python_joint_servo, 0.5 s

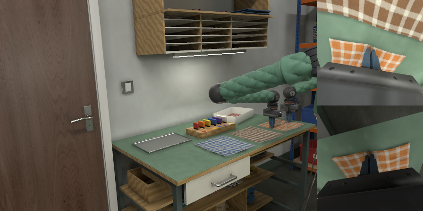R joints 74 72 -104 123 68 -69 -35, 561 -389 814, 0 0 -100, -100 -1 0, 2. L joints 72 12 -100 106 68 -82 8, 560 -175 814, 0 0 -100, 100 1 0, 3. Torso joints 735. Base. Camera -427 1423 1346, 81 -55 -19, -57 -82 -6
right.servo_j([1.290, 1.253, -1.810, 2.141, 1.195, -1.204, -0.613])
right.gripper.move(0.002)
left.servo_j([1.250, 0.214, -1.748, 1.852, 1.188, -1.428, 0.132])
left.gripper.move(0.003)
torso.move(0.735)
base.move(0.000, 0.000, 0.000)

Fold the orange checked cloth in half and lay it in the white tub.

right.servo_j([1.309, 1.270, -1.789, 2.166, 1.219, -1.235, -0.619])
right.gripper.move(0.000)
left.servo_j([1.268, 0.218, -1.727, 1.873, 1.212, -1.451, 0.139])
left.gripper.move(0.006)
